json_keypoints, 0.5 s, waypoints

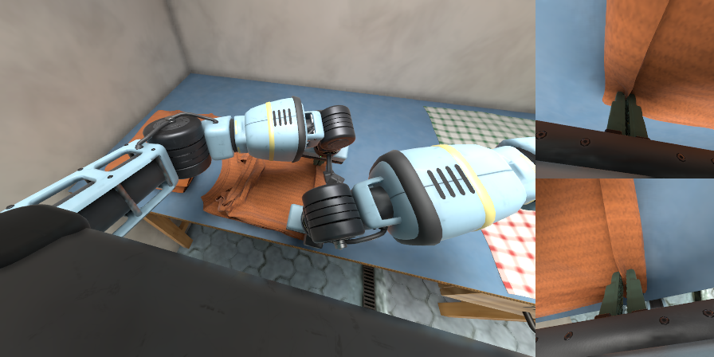R 377 -42 823, 26 0 -97, 0 -100 0, 7. L 603 -45 823, 38 -1 -92, 1 100 0, 2. Base. Head 14 54. Camera 198 18 1257, 56 14 -81, 25 -97 0
{"right": {"points": [345.6, -42.3, 938.6, 376.6, -28.4, 822.7, 376.5, -55.6, 822.7]}, "left": {"points": [557.4, -44.1, 933.6, 603.4, -33.8, 822.7, 603.2, -56.1, 822.8]}, "base": [0.0, 0.0, 0.000], "head": [0.250, 0.951]}

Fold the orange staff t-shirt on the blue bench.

{"right": {"points": [347.3, -39.8, 935.7, 376.6, -26.2, 819.4, 376.6, -53.1, 819.3]}, "left": {"points": [558.6, -42.1, 929.6, 604.7, -31.5, 818.8, 604.7, -53.0, 818.9]}, "base": [0.1, -0.2, 0.000], "head": [0.249, 0.948]}
